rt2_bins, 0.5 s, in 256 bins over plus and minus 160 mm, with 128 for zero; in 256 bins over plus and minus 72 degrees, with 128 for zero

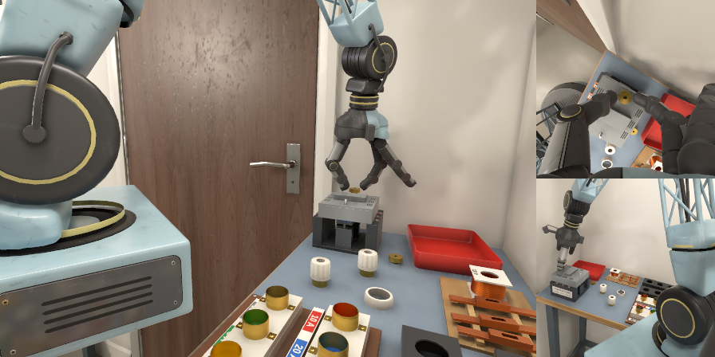R 643 83 139, 15 19 -97, 86 -51 3, 25, tips 0 -26 176, 30 123 159, 0 22 178, -30 119 162. Camera 88 -397 264, 53 83 -17, 84 -54 0

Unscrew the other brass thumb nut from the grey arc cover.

0 128 128 130 117 135 84 215 128 128 128 128 128 128 128 128 128 128 129 127
